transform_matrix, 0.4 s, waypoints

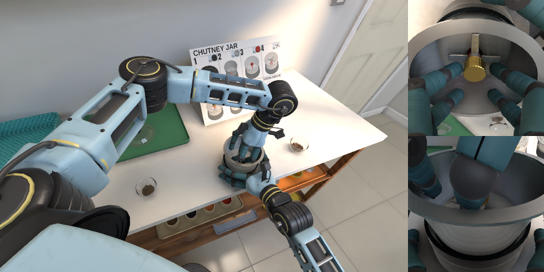R 471 115 33, 55 79 -28, 82 -57 0, 112, tips 19 -79 123, 19 79 123, -19 79 123, -19 -79 123. L 470 135 78, -18 25 -95, -82 -58 0, 30, tips 19 23 131, 19 -23 131, -19 -23 131, -19 23 131. Base. Head 32 48. Camera 120 43 545, 56 36 -74, 54 -84 0
right matrix: 0.159 0.821 0.548 0.471 0.232 -0.571 0.787 0.115 0.960 0.002 -0.282 0.033; gripper: 0.112; thumb: 0.019 -0.079 0.123; index: 0.019 0.079 0.123; middle: -0.019 0.079 0.123; ring: -0.019 -0.079 0.123
left matrix: 0.549 -0.817 -0.177 0.470 -0.778 -0.577 0.250 0.135 -0.306 0.000 -0.952 0.078; gripper: 0.030; thumb: 0.019 0.023 0.131; index: 0.019 -0.023 0.131; middle: -0.019 -0.023 0.131; ring: -0.019 0.023 0.131
base: 0.000 0.000 0.000
head: 0.566 0.838

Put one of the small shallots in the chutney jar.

right matrix: 0.160 0.821 0.548 0.433 0.232 -0.571 0.787 0.057 0.960 0.001 -0.281 0.056; middle: -0.019 0.079 0.122
left matrix: 0.582 -0.796 -0.167 0.466 -0.764 -0.605 0.224 0.160 -0.279 -0.003 -0.960 0.130; gripper: 0.043; thumb: 0.019 0.029 0.131; index: 0.019 -0.029 0.131; middle: -0.019 -0.029 0.131; ring: -0.019 0.029 0.131
head: 0.563 0.836
